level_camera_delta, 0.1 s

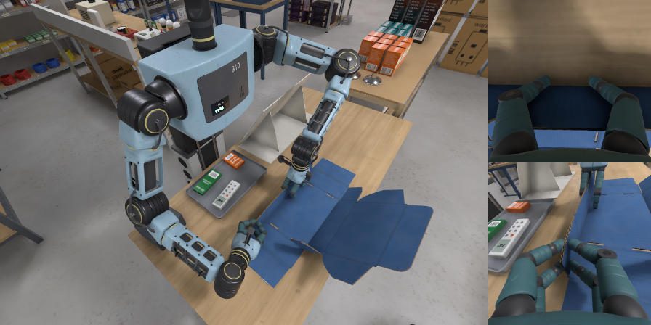R -5 720 353, 32 44 84, 90 15 -41, 0, tips 18 -11 129, 19 4 130, -19 4 129, -19 -11 131. L 155 748 533, -4 100 3, 66 0 75, 52, tips 19 34 131, 19 -34 131, -19 -34 131, -19 36 131. Base. Camera 1566, -4 74 67, 100 6 0

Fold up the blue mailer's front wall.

R499500501499499499504t500498500i500502500m500502500r500498500 L501509501501500501501t500501500i500500500m500499501r500496501 B500500500
